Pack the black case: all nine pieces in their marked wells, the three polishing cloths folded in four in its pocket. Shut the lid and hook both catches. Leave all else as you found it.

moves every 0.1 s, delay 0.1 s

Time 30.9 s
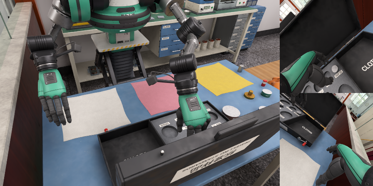C537 R437604365501600501540500409096t515488623i521606624m504606625r487607622l472604602e386595449 L535611340500600500473500596052t515487625i524420626m506420625r490459565l478460558e555565445

L503500503
L506500505
L512499508500498501500
L518498513500497501500
L525497518500496500500
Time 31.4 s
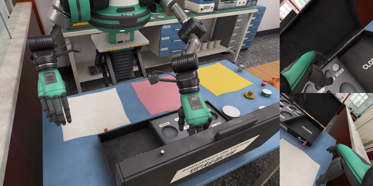C537 R437604365501600501540500409096t515488623i521606624m504606625r487607622l472604602e386595449 L539611343499600500471500596052t515487625i524420626m506420625r490459566l479460559e560567448

L531497522500495500500
L535497525500494500500
L537497527501494500500e530502525
L538497528501495500500
L538497528501494500500
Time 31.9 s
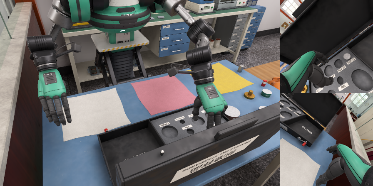C537 R437604365501600501540500409096t515488623i521606624m504606625r487607622l472604602e386595449 L553610354500600500463500593052t515487625i524420626m506420625r490459566l479460559e571570458

L538497528500494500500
L538496527500494500500
L538497528501494500500
L537497528501494500500
L538497528500494500500e519494528
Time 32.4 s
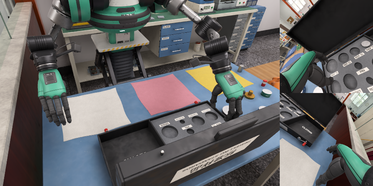C537 R437604365501600501540500409096t515488623i521606624m504606625r487607622l472604602e386595449 L573608368500600500454500589052t515487625i524420626m506420625r490459566l479460559e583570472

L538497527500494500500i500499500m500499500e518492529
L538498527500494500500
L538501527501494500500t500501500
L538504528501494500500i500499500m500499500
L538503527500495500500t500502500i500498500m500499500
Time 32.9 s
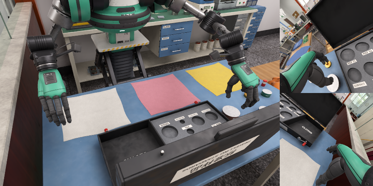C537 R437604365501600501540500409096t515488623i521606624m504606625r487607622l472604602e386595449 L593608382500600500444500583053t515487625i524419626m506419625r490459566l479460559e592567487

L538504527500495500500m500499500
L538504527500494500500m500498500
L538505527500494500500
L538505527500494500500t500502500i500499500e507487523
L538504528501494500500m500499500
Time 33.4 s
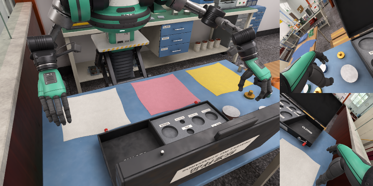C537 R437604365501600501540500409096t515488623i521606624m504606625r487607622l472604602e386595449 L615610398500600500435500576057t515489625i524418626m506417625r490459566l479460559e597562503

L538503527500494500500i500498500m500499500
L537505527500494500500m500499500
L538505527500494500500t500501500i500498500m500498500
L538504528500494500500
L538504527500494500500t500502500
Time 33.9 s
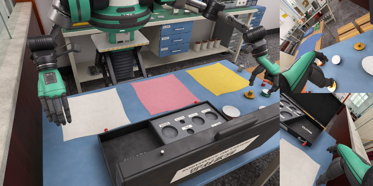C537 R437604365501600501540500409096t515488623i521606624m504606625r487607622l472604602e386595449 L633612410499600500428500570060t515490625i524416626m506416625r490459566l479460559e599558511

L536504526500495500500i500499500
L533504524500495500500m500499500
L527503520500495500500
L521503515
L515501510501498499500
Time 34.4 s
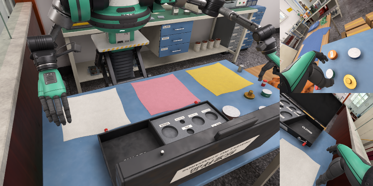C537 R437604365501600501540500409096t515488623i521606624m504606625r487607622l472604602e386595449 L650614423499600500422499562063t514492625i524414626m506414625r490459566l479460559e599554517

L509500507
L504500503500499500500
hold
hold
hold
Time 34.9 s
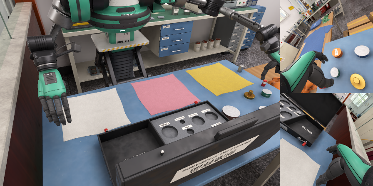C537 R437604365501600501540500409096t515488623i521606624m504606625r487607622l472604602e386595449 L655615426499600500420499561063t514492625i524414626m506414625r490459566l479460559e599554517

L500504500t501498500m500501500
L500509500t501494500i500502500m500504500r500500498l500500499
L500515501t501500500i500499500m500501500r500501500l500501500
L501518501t500495500i500503500m500503500r500500499l500500499
L501519500500500499500t500501500i500501500m500501500r500500501l500500501
L501518500t500497500m500502500
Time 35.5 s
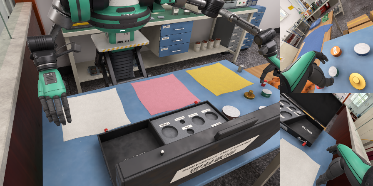C537 R437604365501600501540500409096t515488623i521606624m504606625r487607622l472604602e386595449 L655620426499600500420499561059t515489625i524415626m506416625r490460565l479461559e599556516

L501518501t500493499i499503499m500504499r500500499l500500499
L501519501t500499500i500500499m500501500r499500500l500501500
L500516500t500502500i500501500m500499500r500500501
L500512500r500500501l500500501
L500506500m500499500
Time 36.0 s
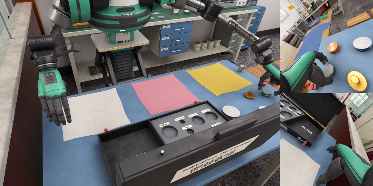C537 R437604365501600501540500409096t515488623i521606624m504606625r487607622l472604602e386595449 L656629427500600500420500561053t515486625i524417625m506419625r490460566l478461559e598560514

L500502500
hold
Lt500497500i500503500m500503500
Lt500495500i500505500m500505500
Li500505500m500505500
Lt500496500i500505500m500505500
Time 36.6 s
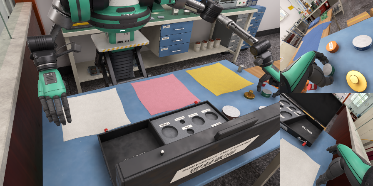C537 R437604365501600501540500409096t515488623i521606624m504606625r487607622l472604602e386595449 L656631426500600500420500561049t515485625i524421626m506421625r490460566l478461560e598561514

Lt500496500i500505500m500505500
Lt500496500i500505500m500505500
Lt500496500i500505500m500505500
Lt500496500i500506500m500505500
Lt500498500i500502500m500501500
Lt500492498i499503499m500502499r500500498l501500499
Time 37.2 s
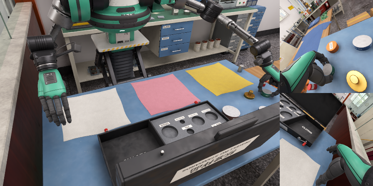C537 R437604365501600501540500409096t515488623i521606624m504606625r487607622l472604602e386595449 L656631426500600500420500561038t515481625i524429626m506428626r490460566l478461560e598561514

Lt501486497i499505498m500504498r500500497l501500497
Lt501484497i499506499m500506498
Li499508498m500508498r500500497l501500497
Lr500500497l501500497
hold
Lr500500497l500500498
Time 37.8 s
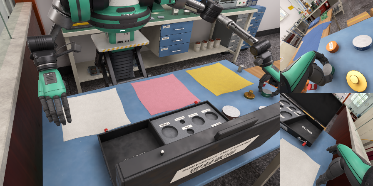C537 R437604365501600501540500409096t515488623i521606624m504606625r487607622l472604602e386595449 L656631426500600500420500561036t515479624i523429625m507429625r490460561l479461555e598561514

Ll500500498
hold
Lt501485497r500499497l500499498
hold
L500497500
L500493500
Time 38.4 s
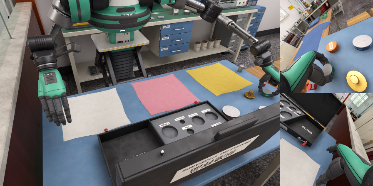C537 R437604365501600501540500409096t515488623i521606624m504606625r487607622l472604602e386595449 L656631426500600500420500560036t515479624i523429625m507429625r490459557l479460552e598561514

L500487500r499499499l500499499
L499481500
L496474497e504487504
L492470494m499507498r500498499l500499500
L484469488
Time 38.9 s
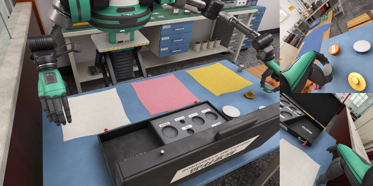C537 R437604365501600501540500409096t515488623i521606624m504606625r487607622l472604602e386595449 L655622426500600500420500560036t515479624i523429625m507429625r490458556l478459551e599557515

L475472482500502500500
L467477476500504500500
L463483473500505500500
L461488471500506500500
L461491471500506500500
